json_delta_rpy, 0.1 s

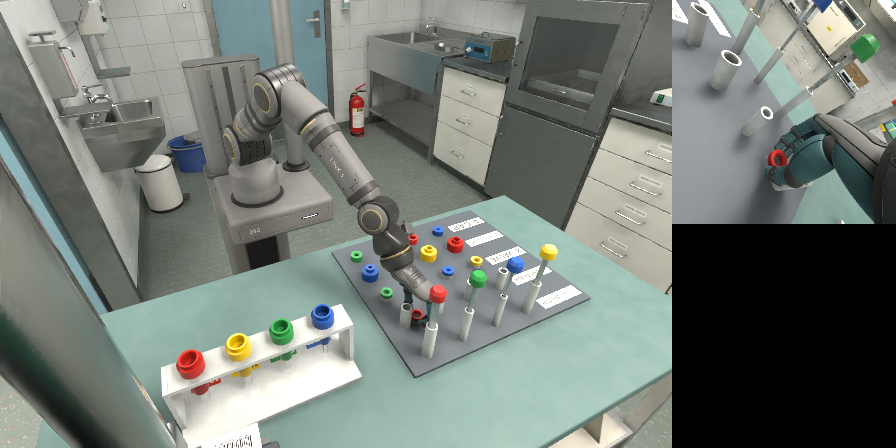R 591 185 31, 0 1 -100, 96 27 0, 22, tips 13 20 105, 18 55 106, 3 55 106. Base. Camera 972 -144 595, -75 32 -58, 41 91 -3

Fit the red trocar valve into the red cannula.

{"arm": {"grip": 0.07, "thumb": {"thumb_x": 0.0, "thumb_y": 2.3, "thumb_z": -1.2}, "index": {"index_x": 0.0, "index_y": -2.1, "index_z": -1.2}, "middle": {"middle_x": -0.1, "middle_y": -2.1, "middle_z": -0.9}}}
